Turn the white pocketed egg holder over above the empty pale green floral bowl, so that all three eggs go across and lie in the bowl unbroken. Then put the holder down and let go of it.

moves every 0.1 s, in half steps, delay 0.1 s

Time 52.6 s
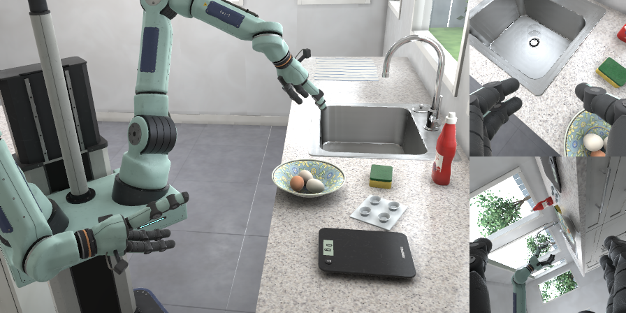C527 R459650469586509550468586539152t500408677i515591679m485590678e367564455 L555632605551581530551500414078t500551677i515450678m485450678e442553619

hold
L500500500502500500500
hold
hold
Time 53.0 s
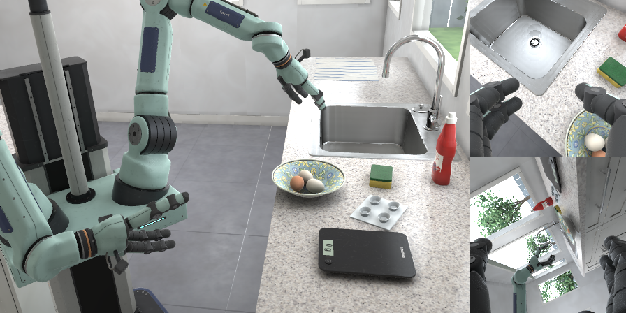C527 R459650469586509550468586539152t500408677i515591679m485590678e367564455 L555632606551581531551501414078t500551677i515450678m485450678e442553620

hold
hold
hold
hold
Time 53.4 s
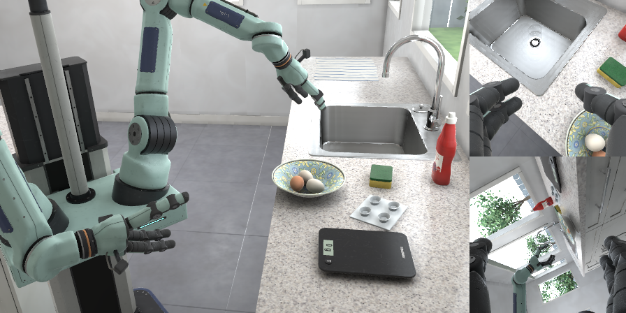C527 R459650469586509550468586539152t500408677i515591679m485590678e367564455 L555632606551581531551501414078t500551677i515450678m485450678e442553620

hold
hold
hold
